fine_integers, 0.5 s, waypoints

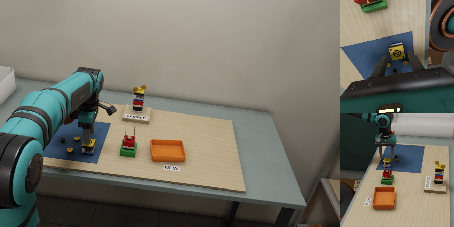R 558 97 908, 0 0 -100, -97 -24 0, 56. Camera -322 -348 1652, 83 15 -53, 26 -96 13
55757,9732,90766,24719,-19333,47,5592

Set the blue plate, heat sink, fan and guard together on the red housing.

55716,9854,84819,24746,-19354,2,5592
